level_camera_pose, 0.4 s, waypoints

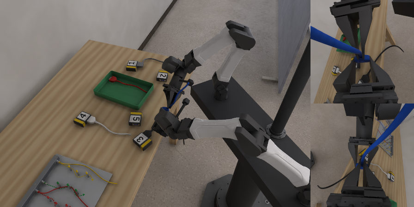R 28 933 842, -43 59 -68, -84 -53 7, 8. L 5 965 841, -31 51 80, 80 59 -6, 39. Camera 1096, -3 73 68, 100 4 0
R507733461457559432416447507008 L501741460469551580580559494039

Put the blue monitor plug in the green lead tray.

R507733461457559432416447507000 L501741460469551580580559494064
